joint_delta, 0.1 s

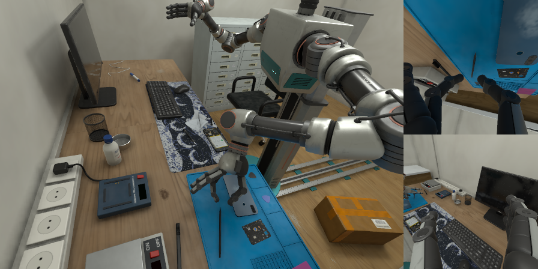R joints 32 54 -4 113 -82 58 -123, 552 -244 1176, 59 77 -24, 81 -56 18, 126, tips 0 -75 145, 23 74 147, 0 74 147, -23 74 147. L joints 70 86 -95 125 -140 87 -137, 376 546 819, 21 56 -80, -98 14 -16, 26, tips 0 22 145, 23 -101 130, 0 -21 146, -23 -101 130. Torso joints 659. Base. Camera 509 863 1333, -9 -77 -63, -99 5 9

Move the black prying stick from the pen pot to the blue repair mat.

R501500499500500500500500 L526516534540537552481533t500519500i500499499m500482500r500499499 B500500500
